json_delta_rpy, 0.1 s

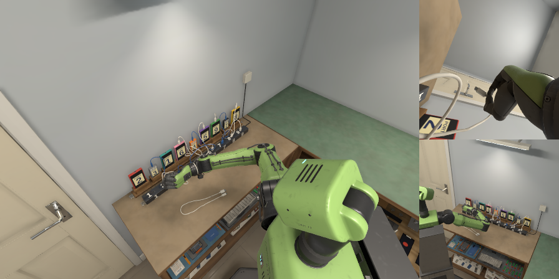R 515 -392 195, 99 -5 -10, 7 97 22, 0, tips 17 38 107, 19 52 109, 7 45 63, -10 43 56. Base. Camera 243 162 1041, 5 -70 -72, -100 -5 -3

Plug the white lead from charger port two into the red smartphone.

{"arm": {"position": {"x": 20.4, "y": -8.7, "z": 7.9}, "rotation": {"roll": -1.8, "pitch": -1.7, "yaw": -6.0}}}
